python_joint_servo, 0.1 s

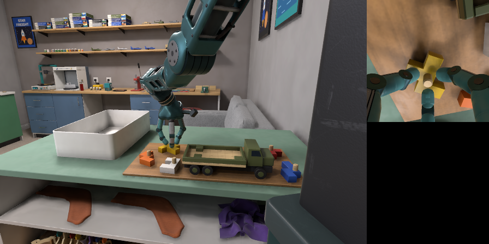R joints -17 40 42 -40 -79 -90, 585 86 50, 0 1 -100, -42 91 1, 28, tips 0 -22 153, 19 11 152, -19 11 152. Torso joints 759. Base. Camera -162 183 329, 95 -18 -26, -19 -98 -1
arm.servo_j([-0.303, 0.694, 0.731, -0.701, -1.377, -1.576])
arm.gripper.move(0.028)
arm.move_thumb(0.000, -0.022, 0.153)
arm.move_index(0.019, 0.011, 0.152)
arm.move_middle(-0.019, 0.011, 0.152)
torso.move(0.759)
base.move(0.000, 0.000, 0.000)

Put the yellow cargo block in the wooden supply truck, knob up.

arm.servo_j([-0.304, 0.694, 0.724, -0.703, -1.369, -1.569])
arm.gripper.move(0.029)
arm.move_index(0.020, 0.011, 0.153)
arm.move_middle(-0.020, 0.011, 0.153)
